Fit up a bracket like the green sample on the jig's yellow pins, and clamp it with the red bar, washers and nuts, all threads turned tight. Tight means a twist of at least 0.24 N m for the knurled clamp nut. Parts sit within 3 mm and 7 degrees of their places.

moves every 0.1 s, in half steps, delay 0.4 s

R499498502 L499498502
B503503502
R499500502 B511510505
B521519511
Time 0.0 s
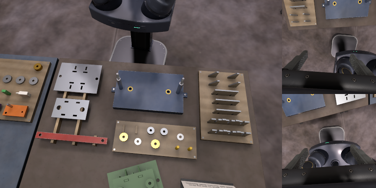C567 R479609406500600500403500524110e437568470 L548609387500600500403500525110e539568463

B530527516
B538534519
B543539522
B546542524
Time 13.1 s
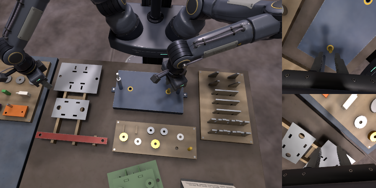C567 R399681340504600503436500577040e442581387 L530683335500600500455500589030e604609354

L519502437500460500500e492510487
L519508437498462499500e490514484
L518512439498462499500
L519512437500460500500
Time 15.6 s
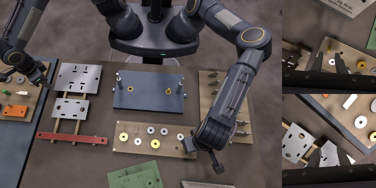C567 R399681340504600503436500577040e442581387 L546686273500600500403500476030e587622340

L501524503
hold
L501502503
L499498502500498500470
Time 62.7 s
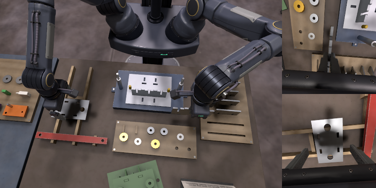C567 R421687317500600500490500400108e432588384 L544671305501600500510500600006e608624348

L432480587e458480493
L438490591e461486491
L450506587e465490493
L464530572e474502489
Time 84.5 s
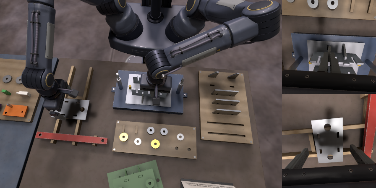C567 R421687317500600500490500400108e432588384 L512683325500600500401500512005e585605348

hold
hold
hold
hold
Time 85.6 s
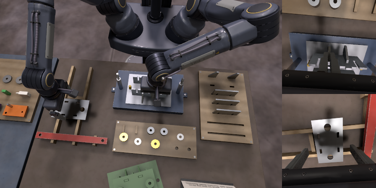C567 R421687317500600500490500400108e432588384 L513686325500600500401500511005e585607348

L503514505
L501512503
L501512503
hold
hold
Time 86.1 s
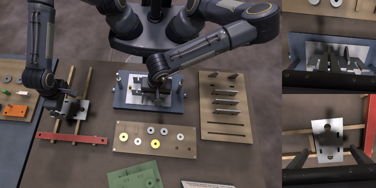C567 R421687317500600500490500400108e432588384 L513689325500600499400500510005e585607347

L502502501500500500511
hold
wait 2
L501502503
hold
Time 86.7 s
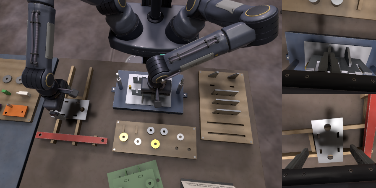C567 R421687317500600500490500400108e432588384 L513691325500600500400500509005e585608347

hold
hold
L500476500
L502452501498498499506e506486513
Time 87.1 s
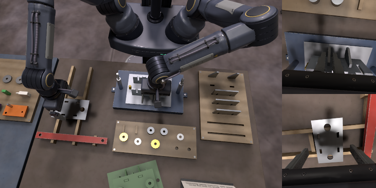C567 R421687317500600500490500400108e432588384 L513691326500600500400500509016e585608346

L503430503500486500500
L509418505500472500500
L516410509500464500500
L527416515500462500500e522456543
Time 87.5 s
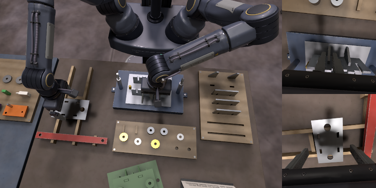C567 R421687317500600500490500400108e432588384 L513686325500600499400500509016e585606348

L544428521500462500500e534460549
L561444526500462500500
L574466533500462500500
L579484536502462501500
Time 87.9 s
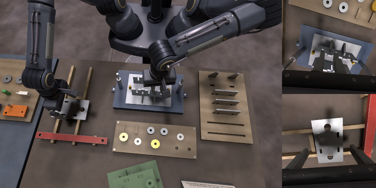C567 R421687317500600500490500400108e432588384 L516669327500600499401500485022e588597356

L582498538502460501500
L584504538500460500500e537468586
L584506538500462500500
L584508538500462500500
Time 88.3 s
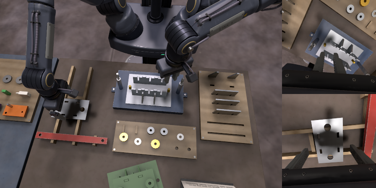C567 R421687317500600500490500400108e432588384 L531661333500600499409500458022e598588372

L584508538500462500500
L582506539502462501500
L582506539503462499500
L584510538501462498500
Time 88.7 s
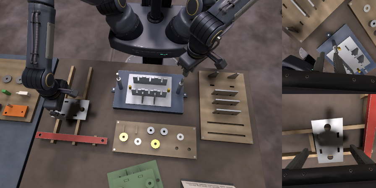C567 R421687317500600500490500400108e432588384 L547662340500600499423499436022e603582387

L581518537500462500500
L575528535500462500500
L566546530500462500500
L555560524501462498500
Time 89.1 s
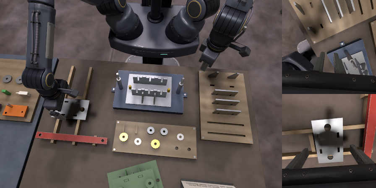C567 R421687317500600500490500400108e432588384 L564664348500600500444500417022e598574409

L534564518501468498500
L520560511500472500500
L509544505500480500500
L503528503500486500500
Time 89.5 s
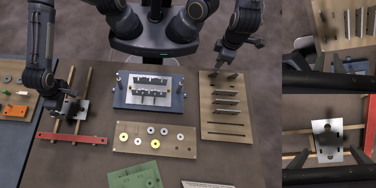C567 R421687317500600500490500400108e432588383 L579672354499600500470499405022e589570420

L499512502
L499504502
hold
hold
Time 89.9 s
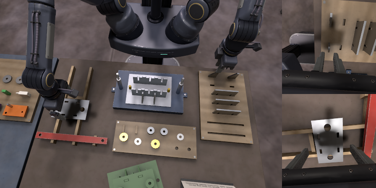C567 R421687317500600500490500400108e432588384 L583683356500600500488500401022e595572414

L499512502
L500526500
L500536500
L502538501
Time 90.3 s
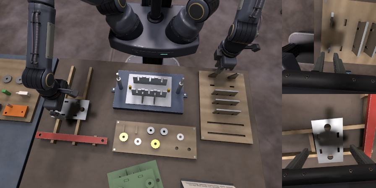C567 R421687317500600500490500400108e432588384 L583684356500600500490500401022e597573412

L499532502
L499524502498500499500
L499512502e516510489
L499502502
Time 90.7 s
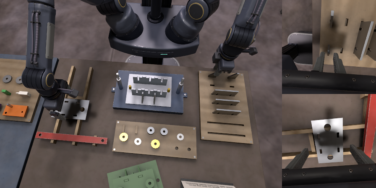C567 R421687317500600500490500400108e432588384 L583690355500600500490500401022e601575408

hold
L501500503500500500478
hold
hold
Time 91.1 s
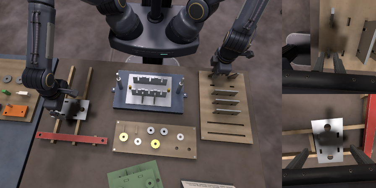C567 R421687317500600500490500400108e432588384 L583695355500600500490500401022e605578403

hold
hold
hold
hold
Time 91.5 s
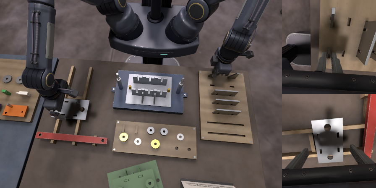C567 R421687317500600500490500400108e432588384 L583695356500600500490500401007e606578403

hold
L502476501
L500454500
L491444501500508500500
L479444501500516500500
L454444500500526500500
L431444498500532500500
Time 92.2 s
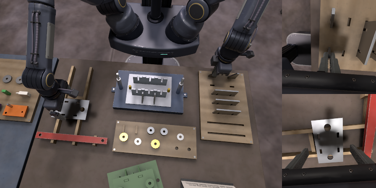C567 R421687317500600500490500400108e432588384 L583693356500600500490500401005e605577405

L418450499500536500500
L412454499500538500500
L406458497502540501500
L406460497501540503500
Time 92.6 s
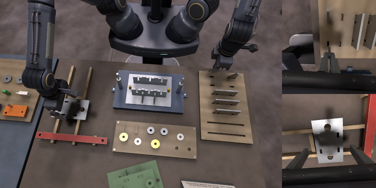C567 R421687317500600500490500400108e432588384 L578681355500600500479500402005e595573413

L408460497499538502500
L408458497500538500500e529530413
L406458497500540500500e517534396
L409460495499538502500e496530398
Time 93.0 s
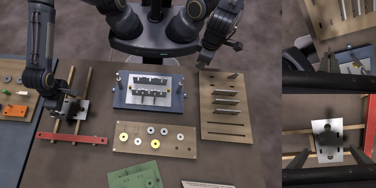C567 R421687317500600500490500400108e432588383 L559671355501600500453500412005e597573411

L408460497499538502500e475526403
L408460497500538500500e458526409
L410466498500538500500e446526415
L408474497500538500500e438528421
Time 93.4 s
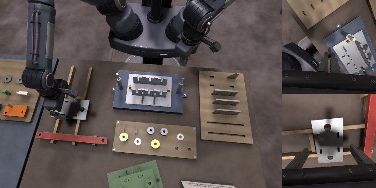C567 R421687317500600500490500400108e432588384 L539662354501600500429500430005e602579393

L421500497499534502500e438528431
L433528499499532502500
L452558499499532502500
L466582500500536500500
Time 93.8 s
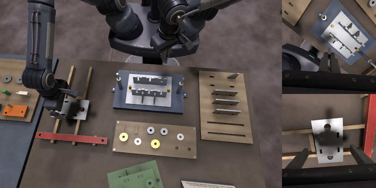C567 R421687317500600500490500400108e432588384 L520654353501600500412500452005e594584374

L485592501500538500500e479546449
L495594503499536502500e488548454
L501582503499530502500e493542464
L501564503500526500500
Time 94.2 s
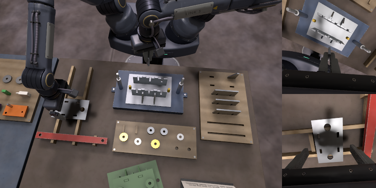C567 R421687317500600500490500400108e432588384 L505660352500600500403500476005e582591360

L502544501500518500500
L502528501500508500500
L503514503
hold
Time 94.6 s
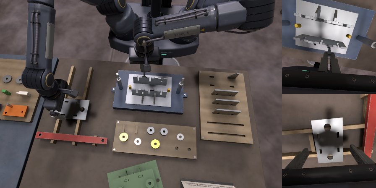C567 R421687317500600500490500400108e432588384 L502679352500600500400500501005e578600351

hold
hold
L501508496499502502500
L502520494
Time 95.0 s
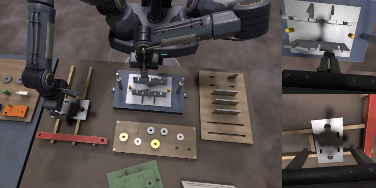C567 R421687317500600500490500400108e432588384 L502686352500600500400500510005e576603348

L503524497
L502518501
L502510501
hold
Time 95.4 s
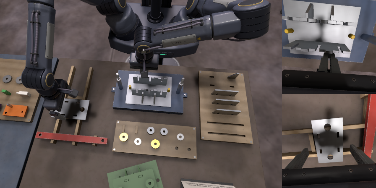C567 R421687317500600500490500400108e432588384 L502688351500600500401500511005e577603348

hold
L502502501500500500511
hold
hold
hold
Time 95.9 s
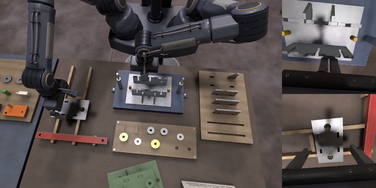C567 R421687317500600500490500400108e432588384 L503691351500600500401500511005e576605347

hold
L501500503
hold
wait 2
L501478503
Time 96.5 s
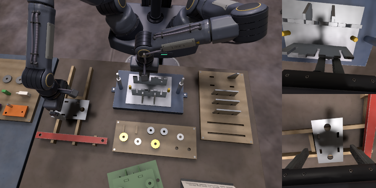C567 R421687317500600500490500400108e432588384 L503691351500600500401500511016e576605347

L501456503500498500506e510486509
L506434502500486500500e517474520
L515422501500474500500e523464533
L531422502500470500500e536458543
L547438505500470500500e548462547
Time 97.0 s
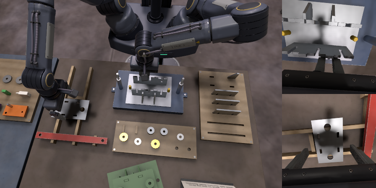C567 R421687317500600500490500400108e432588384 L503690351500600500401500511016e576604347

L568458503500466500500e562464554
L585480505500464500500e570468563
L591498505500462500500e570472569
L593508505501464498500e561476571
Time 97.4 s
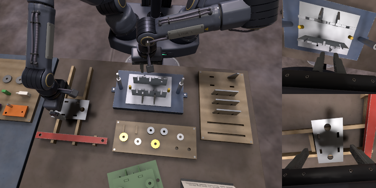C567 R421687317500600500490500400108e432588384 L506675351500600500400500496022e582597354

L594514503501464498500e555474577
L591516505500464500500e543474579
L591516505500464500500e533474585
L591514505500464500500e519472588
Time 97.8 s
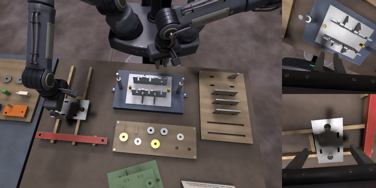C567 R421687317500600500490500400108e432588384 L522670351499600500405499470022e596590367

L593514505500464500500e504472590
L593514505500462500500e488468589
L591516505500464500500
L593516505501464498500
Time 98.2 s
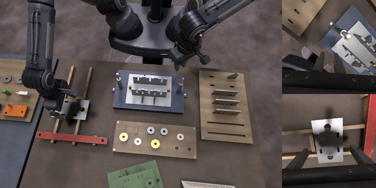C567 R421687317500600500490500400108e432588384 L542673352500600500416500445022e606584385

L591514505501464498500
L594514503500462500500
L591514505500464500500
L591514505499464497500
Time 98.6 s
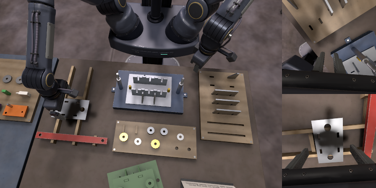C567 R421687317500600500490500400108e432588383 L564677353499600500437499423022e602576408

L589514504499464497500
L585514505500466500500
L574512505500472500500
L559510505501478498500
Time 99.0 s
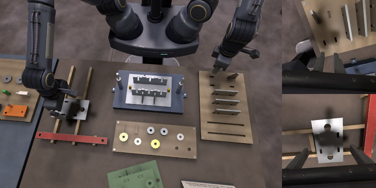C567 R421687317500600500490500400108e432588383 L581680353499600500457500410022e597573413

L541506503501484498500
L527502502501488498500
L514500502
hold
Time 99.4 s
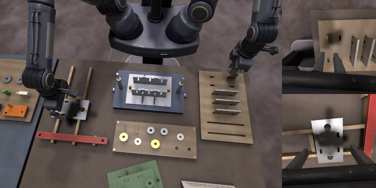C567 R421687317500600500490500400108e432588383 L599683353499600500481500402022e597573413

L499500502498500499500
hold
hold
hold
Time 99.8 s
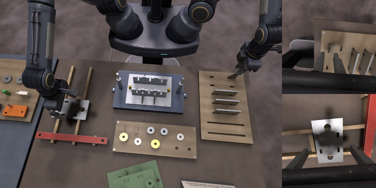C567 R421687317500600500490500400108e432588383 L606684353500600501490501401022e599574412

hold
L499498502
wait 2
L499512502
L499526502
L500536500
L498538499e545526483
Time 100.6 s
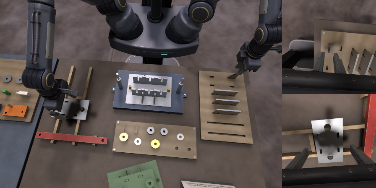C567 R421687317500600500490500400108e432588383 L605684353500600500490500401022e599574412

L498532499500500500500
L499524502
L499512502
hold
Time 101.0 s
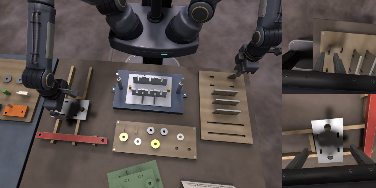C567 R421687317500600500490500400108e432588383 L605689353500600500490500401022e603576410

hold
L501498503500500500478
hold
hold
